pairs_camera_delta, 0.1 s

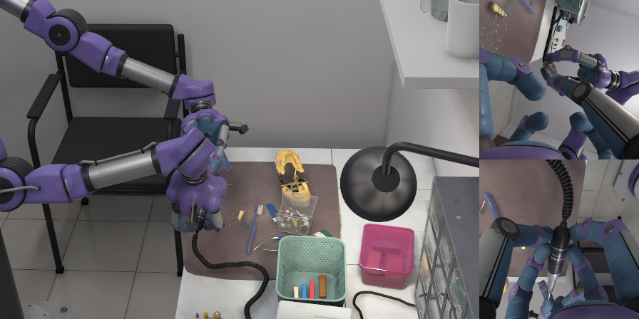R -94 141 1733, 3 59 81, -69 -58 44, 25, tips 0 -24 176, 28 3 178, 5 21 175, -18 -11 173. L -71 16 1826, 15 73 -67, 86 -44 -28, 16, tips 0 2 179, 34 0 132, 0 -34 132, -34 0 132. Camera 1186, -2 -82 -57

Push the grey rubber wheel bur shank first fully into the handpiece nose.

R: position x=+2 y=-9 z=+4 rotation rx=+1.2 ry=+0.4 rz=-0.1 grip=-15 thumb thumb_x=+0 thumb_y=+24 thumb_z=-16 index index_x=-42 index_y=-3 index_z=-28 middle middle_x=-5 middle_y=-33 middle_z=-25 ring ring_x=+30 ring_y=+12 ring_z=-23 | L: position x=-5 y=+6 z=-3 rotation rx=+0.3 ry=+0.4 rz=+0.6 grip=-5 thumb thumb_x=+0 thumb_y=-4 thumb_z=-3 index index_x=+0 index_y=+0 index_z=+0 middle middle_x=+0 middle_y=+0 middle_z=+0 ring ring_x=+0 ring_y=+0 ring_z=+1
